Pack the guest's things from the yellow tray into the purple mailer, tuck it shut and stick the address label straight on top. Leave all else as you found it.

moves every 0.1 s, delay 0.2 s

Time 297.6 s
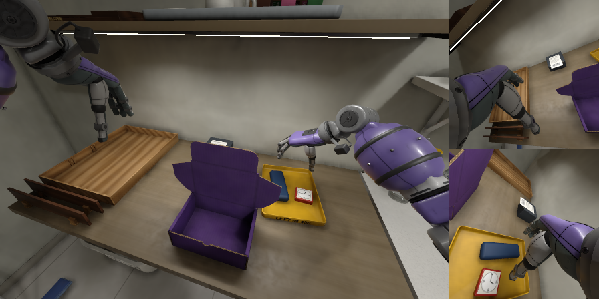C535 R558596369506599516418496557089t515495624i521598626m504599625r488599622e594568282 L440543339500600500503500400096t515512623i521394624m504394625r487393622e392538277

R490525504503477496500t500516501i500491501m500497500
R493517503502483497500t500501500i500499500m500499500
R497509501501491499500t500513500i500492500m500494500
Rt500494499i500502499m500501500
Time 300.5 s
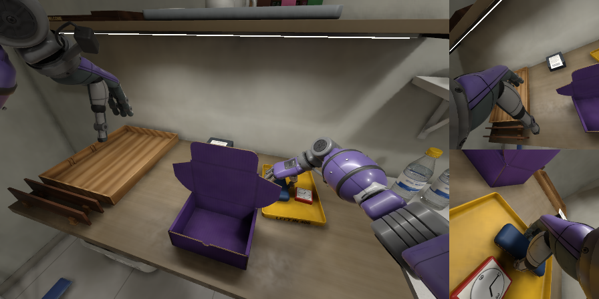C535 R552627372503597524400500510053t516512624i521581626m504580626r488580622e578572289 L440543339500600500503500400096t515512623i521394624m504394625r487393622e392538277

Rt500510500i500498500m500497500r500499500
Rt501517498i500495499m500495499
Rt501519498i500491500m500494499r500498500
Ri500491499r500497500
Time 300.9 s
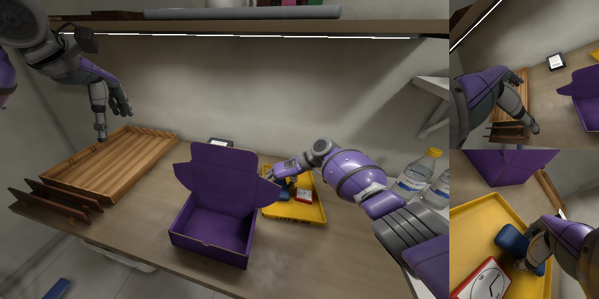C535 R552627372503597524400500510053t515512625i521580625m504580625r488580621e578572289 L440543339500600500503500400096t515512623i521394624m504394625r487393622e392538277

Rt500518498i500489499m500492499
Rm500493499
Rr500497499
Ri500490499r500497499
hold
R500498500
R500487500
R501474500
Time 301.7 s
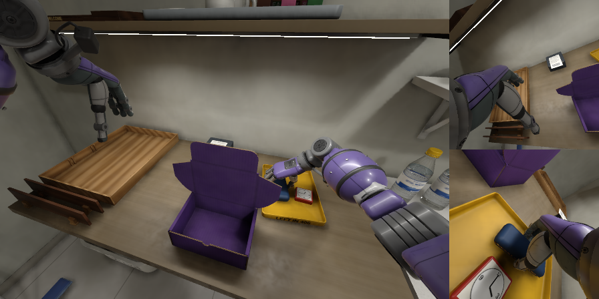C535 R552627372503597524400500510051t516513625i521579626m504579625r487579621e578572289 L440543339500600500503500400096t515512623i521394624m504394625r487393622e392538277

R502466494500505501500
R505466485500511501500
R509477472500518500500
R511491463500525500500e543509455
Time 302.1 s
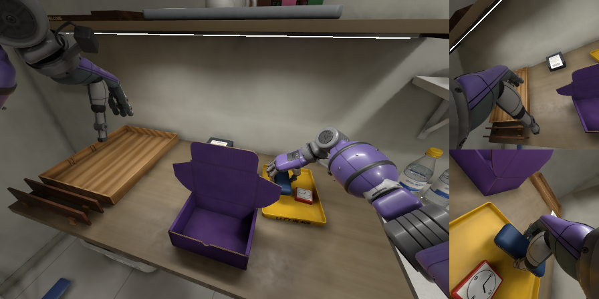C535 R553615370504597524401500515051t516513625i521579626m504579625r487579621e583571287 L440543339500600500503500400096t515512623i521394624m504394625r487393622e392538277

R511498458500528501500
R511499455500530501500
R511500455500530501500
R510499457500529501500
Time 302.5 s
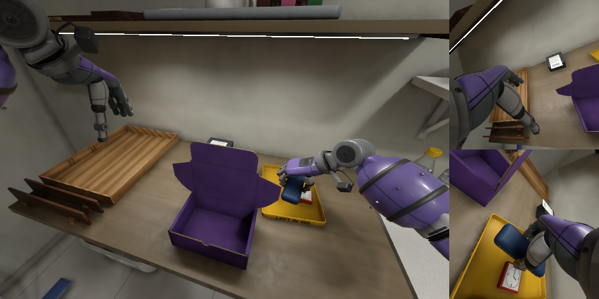C535 R558611354513597521414500551051t516513625i521579626m504579625r487579621e600575270 L440543339500600500503500400096t515512623i521394624m504394625r487393622e392538277

R508499464499525501500
R506499475499518501500
R503500487499509500500
R501500496500503500500
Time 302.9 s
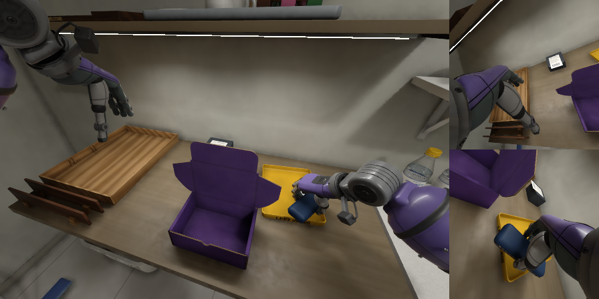C535 R562611338519597516438500579051t516513625i521579626m504579625r487579621e611573252 L440543339500600500503500400096t515512623i521394624m504394625r487393622e392538277

hold
R500500500
B499500500
B492503500
B480508499
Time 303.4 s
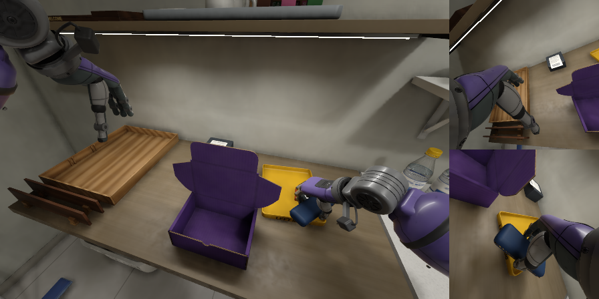C535 R563611334520597514445500584051t516513625i521579626m504579625r487579621e612572249 L440543339500600500503500400096t515512623i521394624m504394625r487393622e392538277

B466513498
B455517498
B450519498
B452519499
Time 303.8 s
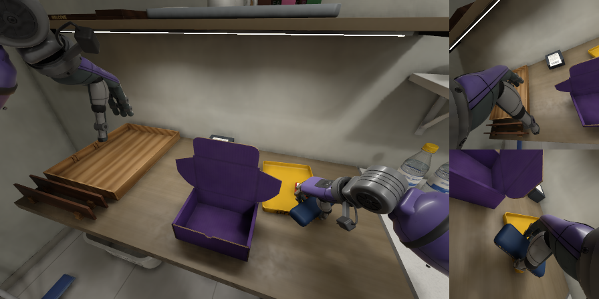C535 R563612334520597513445500583051t516513625i521579626m504579625r487579621e612572248 L440543339500600499503499400096t515512623i521394624m504394625r487393622e391538275

B460516499
B473511499
B488505499
hold
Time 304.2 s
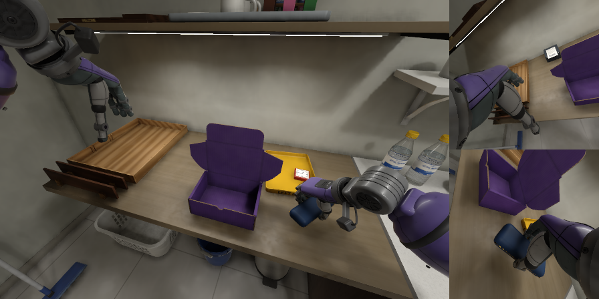C534 R563611335520597514445500583051t516513625i521579626m504579625r487579621e613572250 L440543339500600500503500400096t515512623i521394624m504394625r487393622e392538278

hold
hold
hold
hold
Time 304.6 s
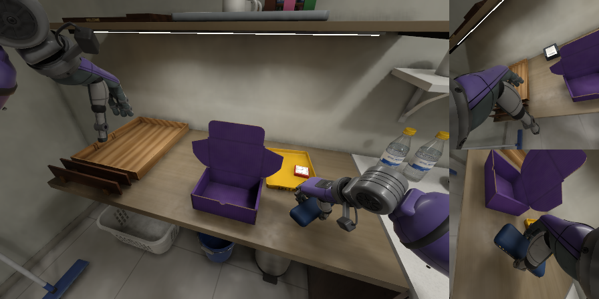C535 R563611334520597514445500583051t516513625i521579626m504579625r487579621e612572249 L440543339500600500503500400096t515512623i521394624m504394625r487393622e392538276

hold
hold
hold
hold
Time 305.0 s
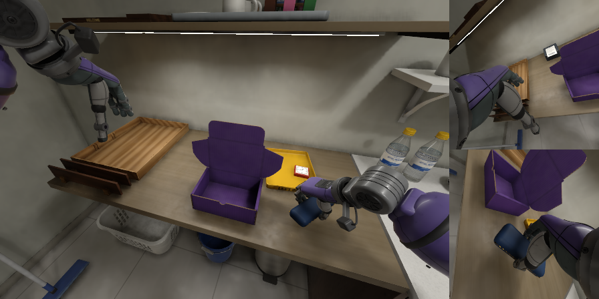C535 R563611334520597514445500583051t516513625i521579626m504579625r487579621e612572249 L440543339500600500503500400096t515512623i521394624m504394625r487393622e392538277

R489492497500504500500
R477485496500508500500
R464481497500512500500
R455480501500516500500
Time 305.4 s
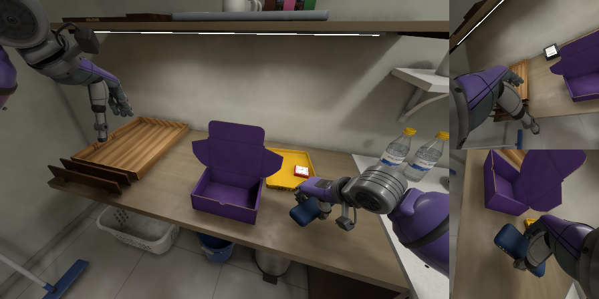C535 R562610334520597513447500585051t516513625i521579626m504579625r487579621e612573250 L440543339500600500503500400096t515512623i521394624m504394625r487393622e392538277

R451484509500518500500
R451491518500520500500
R452497523500520500500
R453500526500520500500
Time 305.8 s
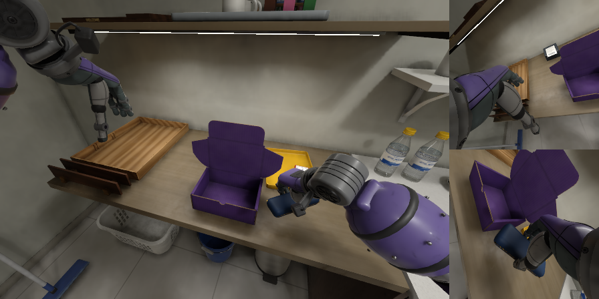C535 R544602335523597508467500594051t516513625i521579626m504579625r487579621e596583265 L440543339500600500503500400096t515512623i521394624m504394625r487393622e392538277

R453502527500520500500t499519497i499491499r501497500
R453502527500520500500
R455502526500520500500
R457502525500519500500
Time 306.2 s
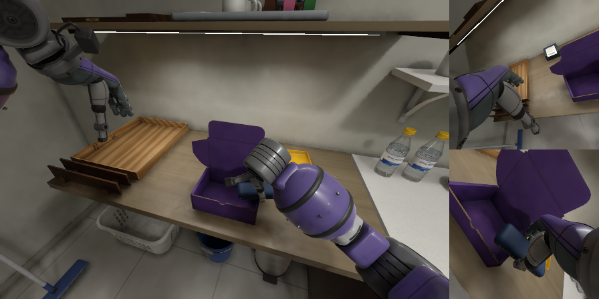C535 R523602346524597500498500600051t516513625i521579626m504579625r487579621e569586283 L440543339500600500503500400096t515512623i521394624m504394625r487393622e392538277

R465503521501515500500
R476503515501511500500
R488502508
R497501503500501500500
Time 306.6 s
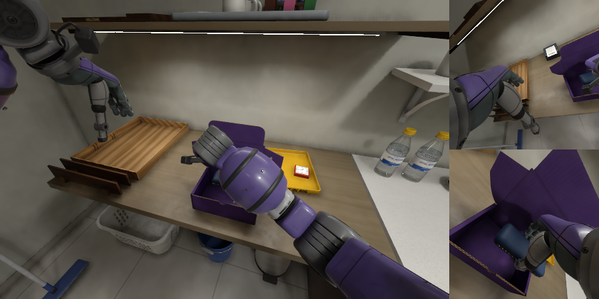C535 R505603356523597494526500597051t515513625i520579625m504579626r488579622e544581291 L440543339500600500503500400096t515512623i521394624m504394625r487393622e392538277

hold
hold
R499512500
R499525501
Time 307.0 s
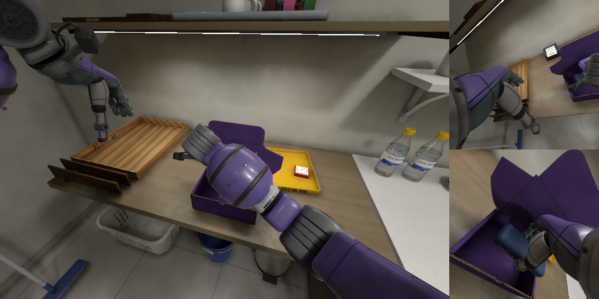C535 R502603358523597493530500595051t515513625i520579625m504579626r488579622e539579293 L440543339500600500503500400096t515512623i521394624m504394625r487393622e392538277

R500533501e503509494
R500534500
R500533500
R500531500
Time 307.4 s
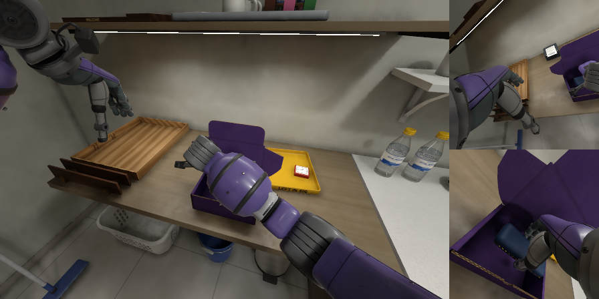C535 R502612358523597493530500595051t515513625i520579625m504579626r488579622e540582291 L440543339500600500503500400096t515512623i521394624m504394625r487393622e392538277

R500524500
R500515499
R500507500
R500502500
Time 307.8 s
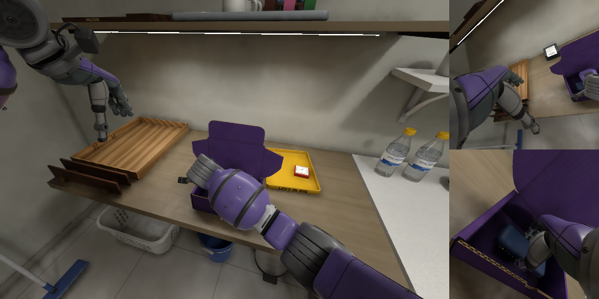C535 R502625358523597492530500595051t515513625i520579625m504579626r488579622e539585288 L440543339500600500503500400096t515512623i521394624m504394625r487393622e392538277

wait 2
Rt500514498i500493499m501495499r500498500
Rt500505500i500498500m500498500r500499500
Rt500499500i500501500m500501500r500501500
Rt500499500i500501500m500501500r500501500
Rt500498500i500502500m500502500r500502500
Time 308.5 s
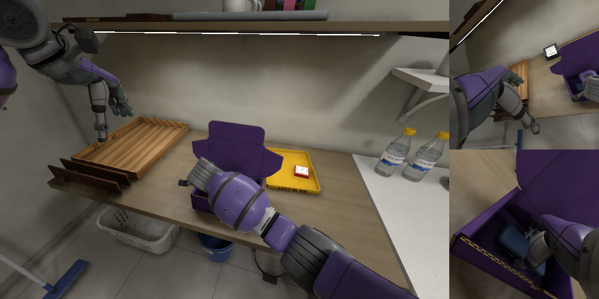C535 R502627358523597493530500595054t515512625i520580626m504580626r488580622e539586287 L440543339500600500503500400096t515512623i521394624m504394625r487393622e392538277

Rt500498500i500502500m500503500r500503500
Rt500495500i500506500m500506500r500506500
Rt500491500i500510500m500511500r500511500
Rt500491500i500510500m500510500r500511500
Rr500507500
hold
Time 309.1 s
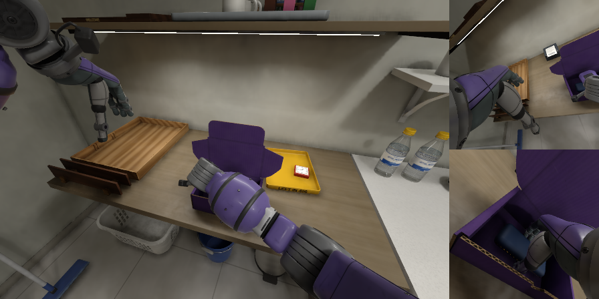C535 R502627358523597493530500595069t515505625i521589626m504589626r488589622e539586287 L440543339500600500503500400096t515512623i521394624m504394625r487393622e392538277

hold
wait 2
R500498500
R500487500
R500475500
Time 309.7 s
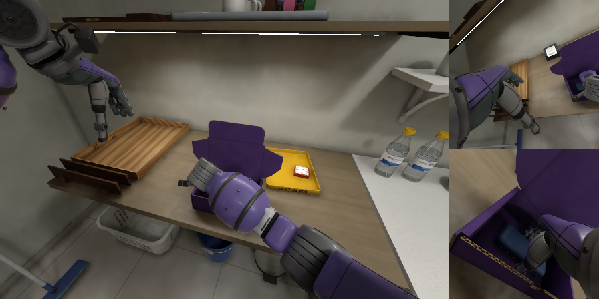C535 R502627358523597493530500595078t515500625i521593626m504593626r488593622e539586287 L440543339500600500503500400096t515512623i521394624m504394625r487393622e392538277

R500467500
R503464499
R513466493500500501500
R525470487e526500502
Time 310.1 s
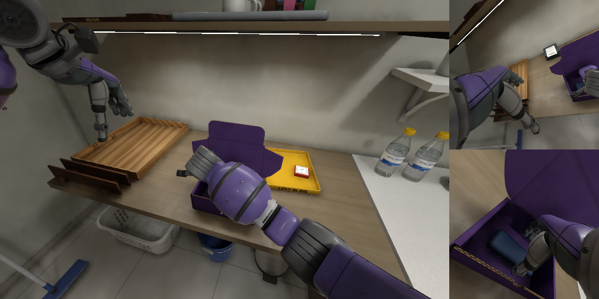C535 R502616358523597493530500595078t515500625i521593626m504593626r488593622e540584289 L440543339500600500503500400096t515512623i521394624m504394625r487393622e392538277

R538481481500501502500e538507495
R546490477500501502500
R549496475500500502500
R550496475501501502500
